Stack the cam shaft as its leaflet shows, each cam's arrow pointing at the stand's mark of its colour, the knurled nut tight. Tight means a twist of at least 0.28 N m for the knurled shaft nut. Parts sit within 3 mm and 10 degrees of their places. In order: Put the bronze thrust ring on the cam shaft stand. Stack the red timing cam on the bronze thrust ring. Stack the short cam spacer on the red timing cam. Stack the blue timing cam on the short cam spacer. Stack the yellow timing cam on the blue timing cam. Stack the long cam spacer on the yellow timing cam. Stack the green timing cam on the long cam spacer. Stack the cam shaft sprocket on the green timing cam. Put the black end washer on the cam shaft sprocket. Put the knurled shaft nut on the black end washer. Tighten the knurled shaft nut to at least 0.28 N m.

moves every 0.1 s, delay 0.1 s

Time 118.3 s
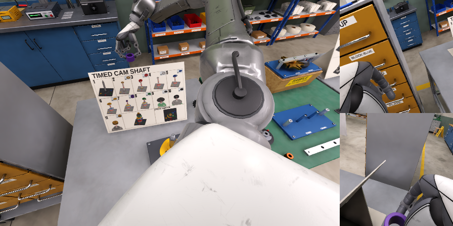C553 R455587404509592463403500477018t516526622i518573623m507548568r489547560e537522378 L368561225520597510545500411034t514484625i516414626m507453580r489456571e411501121 E445553

R500447499t502520494
R500457499t502520494e495485496
R500470499t502520494
R500484499t502520494
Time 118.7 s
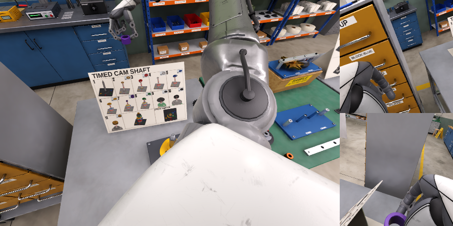C553 R455569404509592462403500477018t516526621i518573623m507548568r489547560e538515376 L368561225520597510545500411034t514484625i516414626m507453580r489456571e411501121 E445553

R501495499t502520494
Rt502520495
Rt502520495
Rt502520494 B499500500
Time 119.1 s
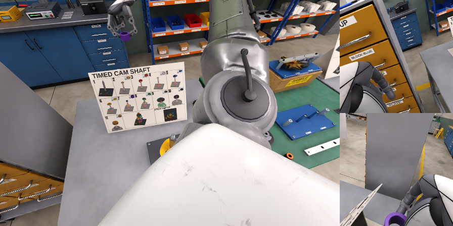C553 R455565404509592462403500477018t516526622i518573623m507548568r489547560e538514376 L368561225520597510545500411034t514484625i516414626m507453580r489456571e411501121 E445553

Rt502520494 B492502496
Rt502520494 B478504489
Rt502520494 B462507481
Rt502520494 B451509475
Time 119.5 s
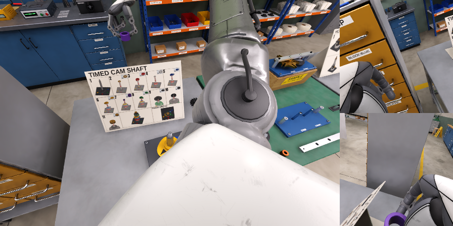C553 R456566403510592462403501477018t516526621i518573623m507548568r489547560e538513375 L369562225521597509545499411034t514484625i516414626m507453580r489456571e413500120 E445553

Rt502520494 B445511472
Rt502520494 B445511472
Rt502520494 B451510474
Rt502520494 B462508480
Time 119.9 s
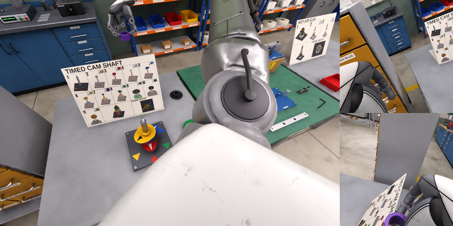C553 R455564404509592462403500477018t516526621i518573623m507548568r489547560e534514378 L368561225520598510545500411034t514484625i516414626m507453580r489456571e410501123 E445553

Rt502520494 B476505487
Rt502520494
Rt502520494
Rt502520494
